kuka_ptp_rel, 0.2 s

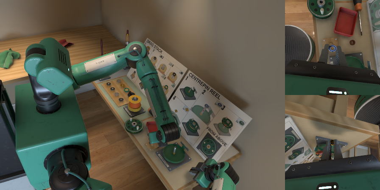R joints 93 56 -108 98 -51 57 -98, 575 -223 49, -9 64 -77, -86 -44 -27, 8. L joints 110 -6 -117 94 106 -94 -6, 482 -23 80, 7 55 -83, 99 -12 0, 21. Torso joints 523. Base. Camera 85 -654 949, 34 70 -63, 92 -39 6

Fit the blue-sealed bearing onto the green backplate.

R: PTP_REL {A1 -0.02, A2 -0.05, A3 0.00, A4 -0.06, A5 0.01, A6 0.01, A7 -0.01}
R: GRIP(0.0)
L: PTP_REL {A1 0.30, A2 2.60, A3 3.29, A4 -1.11, A5 0.08, A6 2.39, A7 -1.10}
L: GRIP(0.0)
